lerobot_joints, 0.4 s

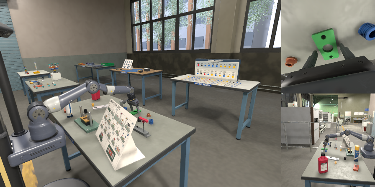R joints 6 79 21 3 66 -13, 791 -63 22, 25 3 -97, -11 99 0, 74. Torso joints 471. Base. Camera -31 -1090 580, 63 72 -29, 75 -67 -4
{"j1.pos": 5.8, "j2.pos": 78.7, "j3.pos": 21.4, "j4.pos": 3.2, "j5.pos": 65.6, "j6.pos": -13.1, "grip.pos": 67, "t1.pos": 471.1, "forward.pos": 0.0, "left.pos": 0.0, "turn_left.pos": 0.0}

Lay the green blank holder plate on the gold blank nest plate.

{"j1.pos": 5.8, "j2.pos": 79.0, "j3.pos": 21.8, "j4.pos": 3.2, "j5.pos": 64.9, "j6.pos": -13.1, "grip.pos": 67, "t1.pos": 471.1, "forward.pos": 0.0, "left.pos": 0.0, "turn_left.pos": 0.0}
